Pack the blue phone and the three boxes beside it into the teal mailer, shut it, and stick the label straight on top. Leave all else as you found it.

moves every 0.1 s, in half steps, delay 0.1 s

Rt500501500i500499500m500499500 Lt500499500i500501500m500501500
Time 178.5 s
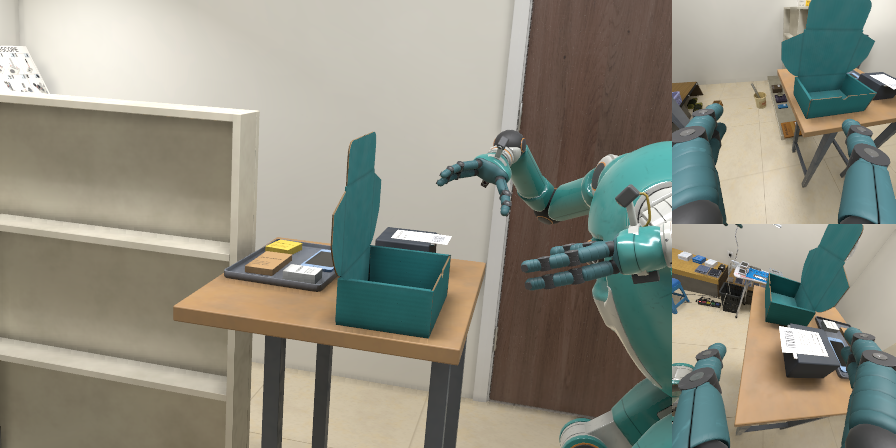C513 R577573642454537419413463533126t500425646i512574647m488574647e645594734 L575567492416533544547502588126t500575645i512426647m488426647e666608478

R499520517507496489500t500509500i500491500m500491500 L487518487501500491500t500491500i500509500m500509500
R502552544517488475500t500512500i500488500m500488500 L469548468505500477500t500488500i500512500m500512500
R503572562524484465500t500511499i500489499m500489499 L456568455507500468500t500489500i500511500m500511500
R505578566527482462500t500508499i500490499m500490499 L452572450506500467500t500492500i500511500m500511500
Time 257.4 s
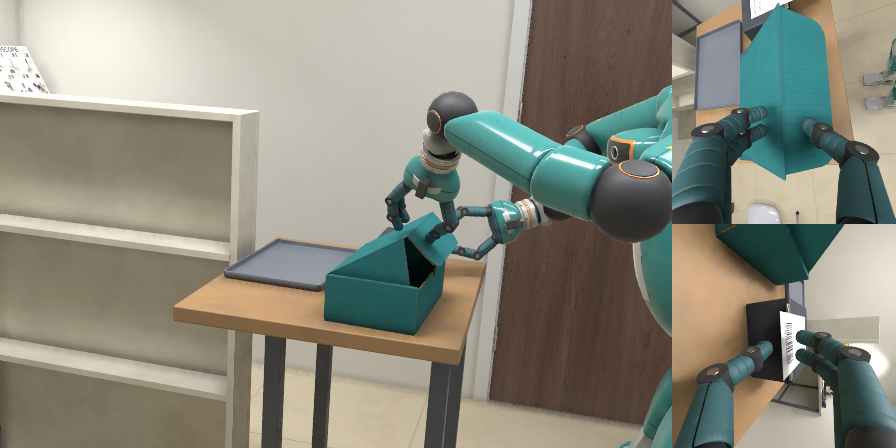C513 R564593622407536493464407510025t500479645i512521647m488520646e648549691 L535571551489583554586535462037t500528645i512474647m488474647e587539462

hold
Lt500501500i500497500m500497500
L497504499501506497500t500511500i500489500m500489500
L497506497503514495500t500523500i500481500m500481500
L499508496504512492500t500526499i500482500m500482500
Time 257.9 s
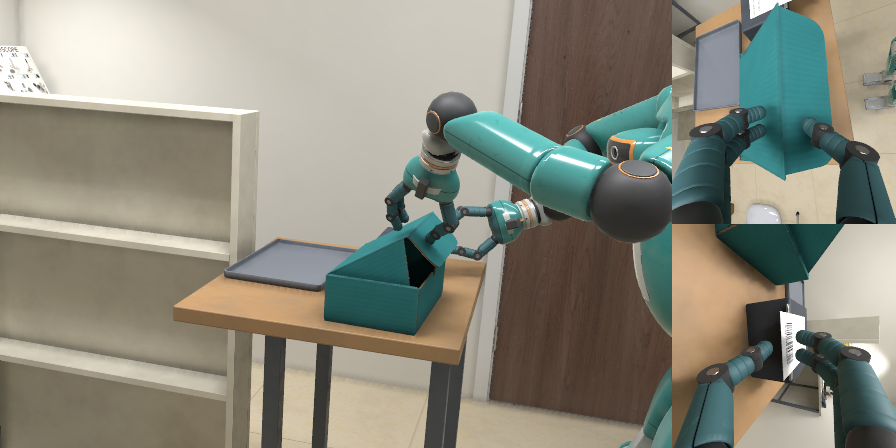C513 R564593622407536493464407510025t500479645i512521647m488520646e648549691 L535571551491583555585535461043t500530645i512470647m488471647e587539463

L499506496503508489500t500521498
L499506498501502489500t500512498
L500504500499500492500t500499500
L500504500498498492500t500492501
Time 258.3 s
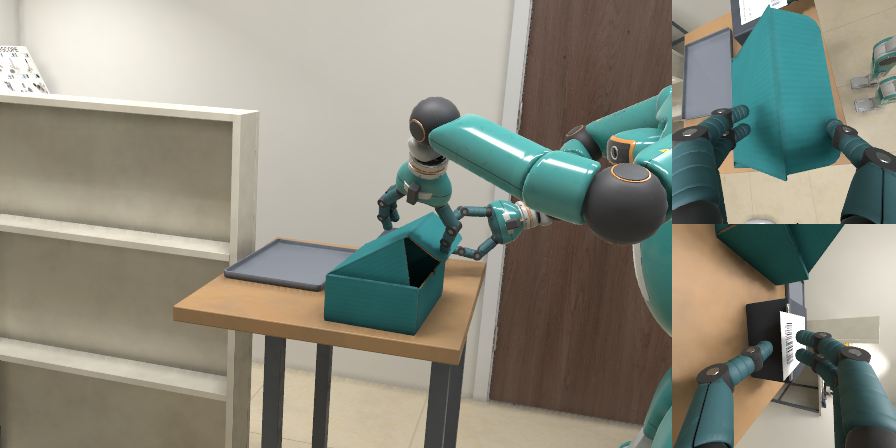C513 R564593622407536493464407510025t500479645i512521647m488520646e648549691 L535573551501583556585529456087t500558644i512453647m488453647e585540465

L498504501498496494500
L498506501498496494500t500493501
L500506500498498492500t500495501
L500504500498498492500t500496501
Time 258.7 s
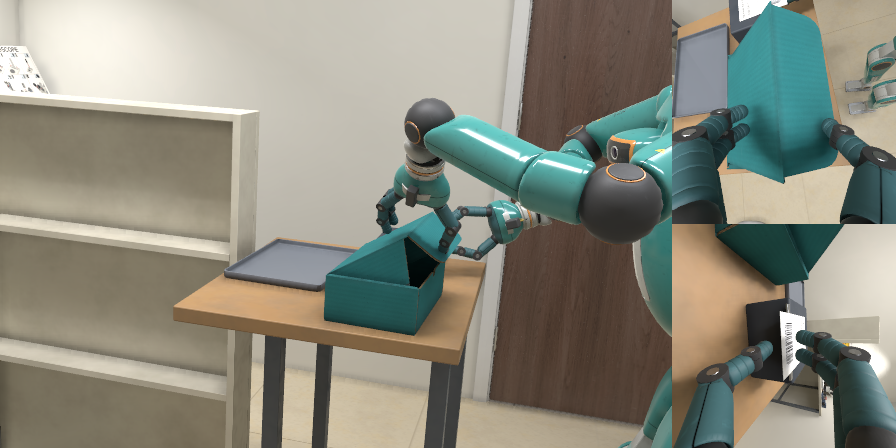C513 R564593622407536493464407510025t500479645i512521647m488520646e648549691 L535573551504583555587524458081t500551645i512453647m488453647e584540466

L498504501500498494500
L500504500501498496500t500497500
L500504500499498496500
L500504500498498494500
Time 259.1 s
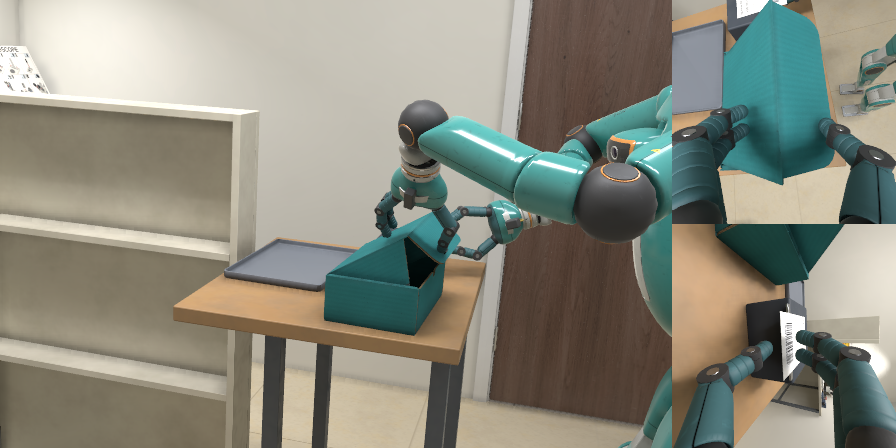C513 R564593622407536493464407510025t500479645i512521647m488520646e648549691 L536574551507583555589520459077t500547646i512453647m488453647e583540467

L500506500t500499500
L500504500499498496500
L500504500t500501500
hold
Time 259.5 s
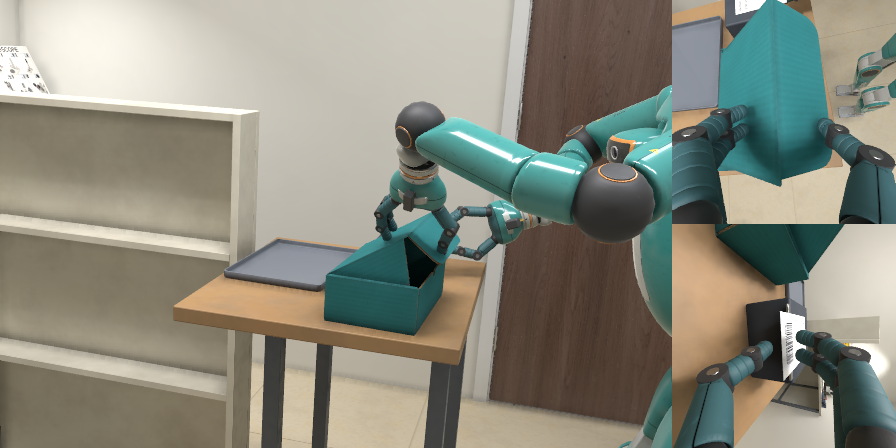C513 R564593622407536493464407510025t500479645i512521647m488520646e648549691 L536575550509584554590516460076t500546646i512453647m488453647e583541468

hold
L500506500503502510500t500498500i500502500
L498510501507502521500t500496500i500505500
L498512501507502523500
